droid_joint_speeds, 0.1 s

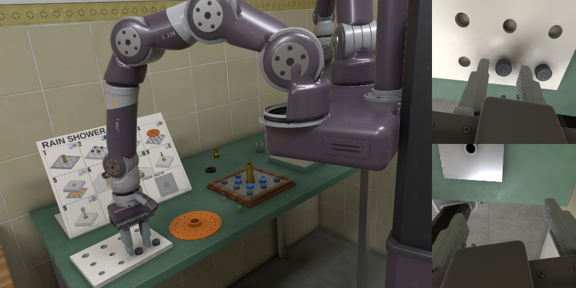R joints 56 13 24 102 1 41 -57, 263 -490 316, 1 0 -100, 0 -100 0, 94. L joints 22 57 31 79 0 13 -36, 418 337 36, -1 0 -100, -25 -97 0, 36. Torso joints 855. Base. Camera -211 756 510, 61 -73 -31, -79 -61 -10

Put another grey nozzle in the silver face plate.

[0.01, 0.00, 0.00, 0.00, 0.00, 0.00, -0.01, 0.00, 0.00, 0.01, 0.00, 0.00, 0.00, -0.01, 0.00, 0.62, 0.000, 0.000, 0.000, 0.00]
